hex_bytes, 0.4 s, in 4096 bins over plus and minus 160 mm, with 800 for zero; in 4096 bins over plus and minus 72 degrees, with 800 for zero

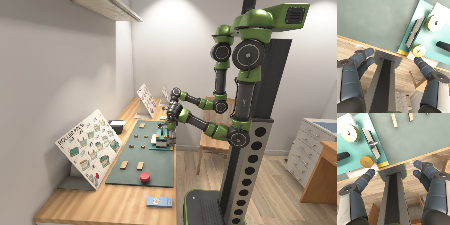R 41 544 1129, -1 100 0, 28 0 96, 84, tips 0 -51 146, 12 51 146, -12 51 147. L 28 545 905, -1 100 0, -21 -1 98, 88, tips 0 55 146, 12 -51 147, -12 -51 147. Base. Camera 1510, 1 37 93, 100 -3 0

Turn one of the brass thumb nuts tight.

93C75080880080080051E80080080080080080080080080094090780B8007FD8005128007DF7FF800800800800800800805802800
